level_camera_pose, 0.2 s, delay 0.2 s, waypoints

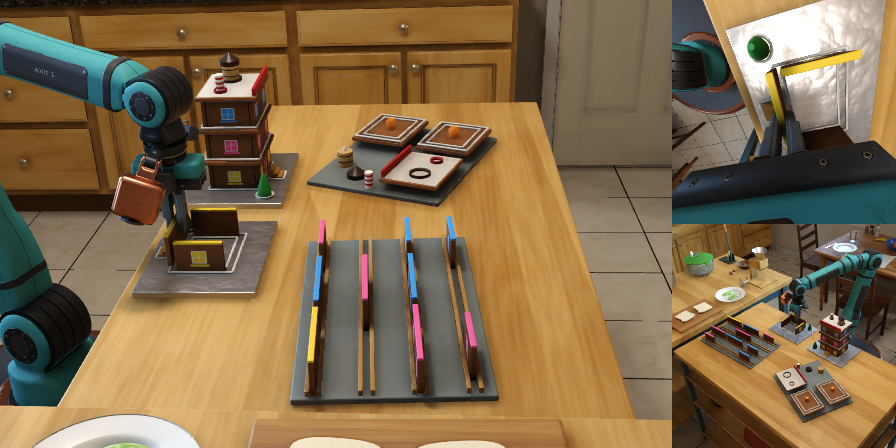R -300 669 1347, 0 100 0, 100 0 -8, 8. Base. Camera 1597, -2 45 89, 100 5 0
R425667587500600500600500492008 B500500500

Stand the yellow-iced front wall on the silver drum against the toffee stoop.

R426670587500600500600500491009
